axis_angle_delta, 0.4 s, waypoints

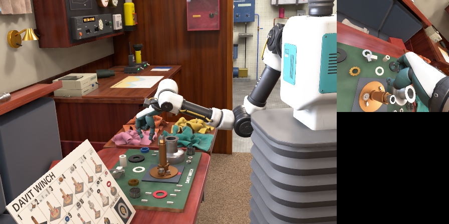R 490 -386 179, 1 0 -100, 76 -65 1, 17, tips 15 24 124, 16 69 126, 6 43 74, -10 40 66, -22 39 60. Base. Camera 478 971 677, -6 -96 -28, -100 7 -4

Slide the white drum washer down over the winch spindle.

position: 3.0 -2.1 -7.8; rotation: 0.01 0.02 -1.00 29.1; thumb: 0.0 -0.1 0.0; index: 0.0 0.0 0.0; middle: 0.0 0.0 0.0; ring: -0.1 0.0 0.0; little: 0.0 0.0 0.0
base: 0.0 0.0 0.0
